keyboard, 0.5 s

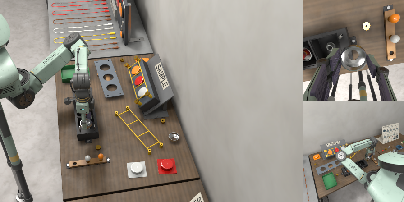R -231 1276 1163, 0 100 0, -1 0 -100, 52. Base. Camera 1423, 4 70 72, 100 -6 0

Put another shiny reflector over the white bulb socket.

> a12 f52 w72 q11 x5
